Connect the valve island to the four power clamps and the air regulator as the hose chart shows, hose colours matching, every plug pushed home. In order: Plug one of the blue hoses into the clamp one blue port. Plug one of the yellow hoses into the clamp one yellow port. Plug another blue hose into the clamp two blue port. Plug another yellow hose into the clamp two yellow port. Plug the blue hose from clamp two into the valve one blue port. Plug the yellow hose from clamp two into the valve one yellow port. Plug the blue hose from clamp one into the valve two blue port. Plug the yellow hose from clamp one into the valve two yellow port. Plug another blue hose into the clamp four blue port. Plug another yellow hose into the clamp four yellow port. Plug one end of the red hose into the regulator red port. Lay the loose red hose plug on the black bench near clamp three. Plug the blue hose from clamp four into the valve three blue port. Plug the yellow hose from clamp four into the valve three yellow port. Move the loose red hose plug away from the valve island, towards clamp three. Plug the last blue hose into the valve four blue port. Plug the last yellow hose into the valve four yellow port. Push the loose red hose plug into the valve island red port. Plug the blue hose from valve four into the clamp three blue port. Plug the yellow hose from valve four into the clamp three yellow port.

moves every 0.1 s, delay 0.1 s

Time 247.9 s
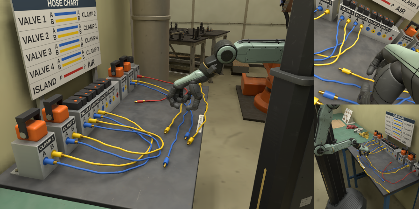C523 R527602460493599485409500542012t522535628i523578630m508552589r487548580e645534461

R512519480500493500500
R508519485499495500500
R505516490
R503509494500499500500
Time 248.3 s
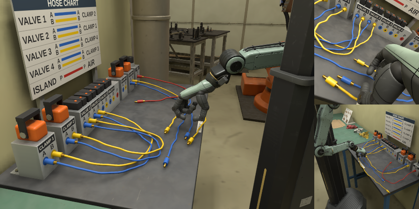C523 R530609455494598484407500536012t522535628i523578630m508552589r487548580e647533468

hold
R501500500
hold
R499501499
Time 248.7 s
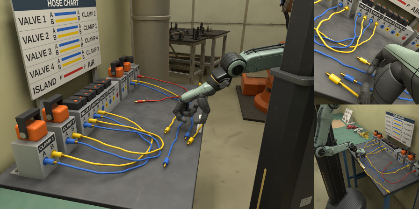C523 R531610454494599484407500536012t522535628i523578630m508552589r487548580e647533469

R496505493
R493510488500501500500
R491513486
R492514487
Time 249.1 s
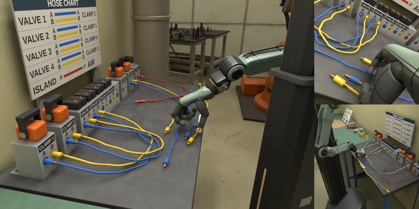C523 R528615449494599484407500537012t522535628i523578630m508552589r487548580e642535474

R495514491
R499513495
R502510497499500500500
R504508498
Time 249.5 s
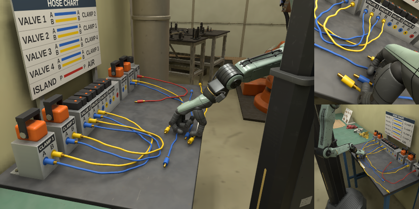C523 R527619447493598484407500537011t522536627i523578630m508552589r487548580e638536476

R504506499t501499501
Rt501502501i501496500
Rt501503502i500499500
Ri499500500
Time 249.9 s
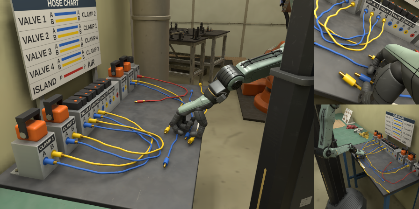C523 R528619446493598483407500537009t522538628i523579631m508552590r487548580e638536476

Ri500501500
hold
hold
hold
Rt500498500i500498499
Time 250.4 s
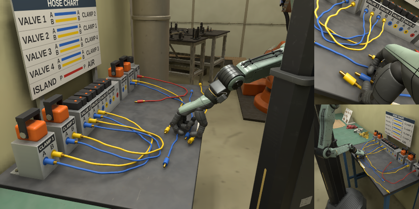C523 R528619446493598483407500537008t522539628i523580631m508552590r487548580e638536476

Rt501506497i501491496m500500497r500500498
Rt500499501i500497500m499500500r500501500
Rt500497502i500497501m500500501r500500501
Ri500498502r500500501
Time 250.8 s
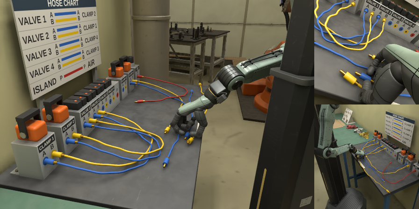C523 R528619446493598483407500537004t522540626i524575629m508552588r487549579e638536476

R501505500i500497501
Rt500496502i500496501
Ri500496501
Ri500495500
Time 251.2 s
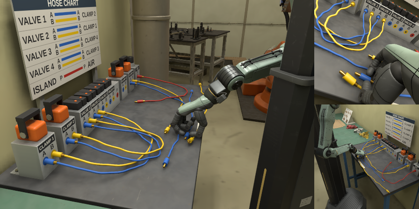C523 R528619447493598483407500537005t522539627i524573631m508552590r487548580e638536476

Rt501505499i501493497m500500498r500500499
Rt502514495i503486492m500500496r500500496
Rt503522490i504480487
Rt503521490i504481488m500500496r500500496
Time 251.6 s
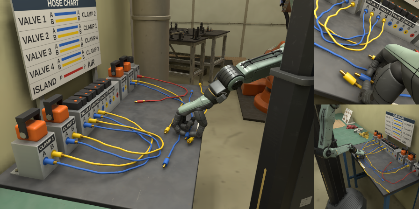C523 R528619446493598483407500537000t522542626i525569629m508552586r487548577e638536476

Rm500500496r500500497
Ri503481489m500500496r500500497
Rt503520490m500500496r500500497
Rt503521489i504480488m500500496r500501497
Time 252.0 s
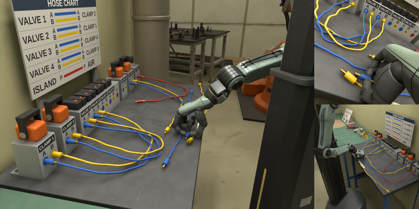C523 R528619446493598483407500537000t522542627i525569629m508552582r487548573e638536476

hold
R500500501m500500497r500501497
R499492502500501499500
R492483505499505498500i504479488m500501498r500501497
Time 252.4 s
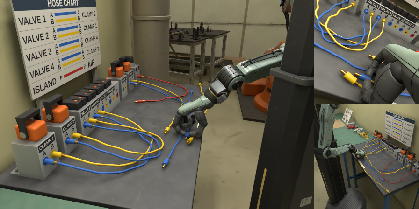C523 R528618446493598483407500537000t522543627i524569630m508553578r487550570e639536476

R481477510497511498500
R470475515495517497500
R463475518494520496500t503522488i504479487m500501499r500501499
R461478518494521496500
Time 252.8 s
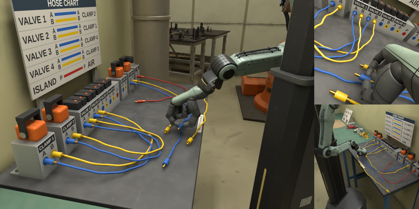C523 R516607452493597477419508558000t522543628i525568630m508554576r487551567e631540468

R463483518494522496500
R465488518494523498500
R467492517493523499500
R467496516493523499500
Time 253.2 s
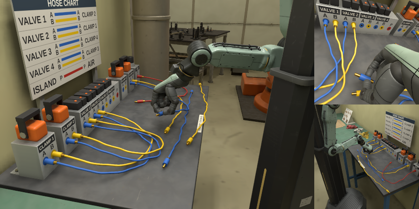C523 R502602459489595471440517578000t522543628i524569630m508554576r487551567e614545463

R467499516493523500500
R466502516493523500500
R465504517493523500500
R464505518493522501500
